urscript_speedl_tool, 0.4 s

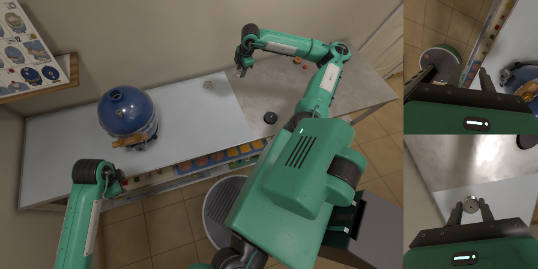R 194 753 696, 0 100 0, 29 0 -96, 38. L -309 720 120, 0 100 0, -49 0 87, 40. Base. Camera 940, -1 91 41, 100 1 0

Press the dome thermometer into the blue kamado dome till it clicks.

speedl(in_tool([-0.233, 0.056, -0.064, 0.00, 0.00, 0.00]), a=5) # right
rq_move(254) # right
speedl(in_tool([0.000, 0.000, 0.000, 0.00, 0.00, 0.00]), a=5) # left
rq_move(162) # left
set_base([0.000, 0.000, 0.000])
